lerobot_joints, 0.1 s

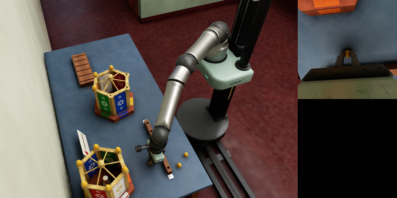R joints -32 79 27 38 -38 61 54, 626 469 17, 18 0 -98, 0 -100 0, 21. Torso joints 514. Camera 852 1023 1202, -23 -60 -76, -93 36 0
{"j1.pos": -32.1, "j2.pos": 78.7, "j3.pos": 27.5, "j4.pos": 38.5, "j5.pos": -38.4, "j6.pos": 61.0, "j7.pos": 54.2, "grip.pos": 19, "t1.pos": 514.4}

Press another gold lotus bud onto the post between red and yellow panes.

{"j1.pos": -31.1, "j2.pos": 75.5, "j3.pos": 27.4, "j4.pos": 42.2, "j5.pos": -38.0, "j6.pos": 60.8, "j7.pos": 54.8, "grip.pos": 0, "t1.pos": 514.5}
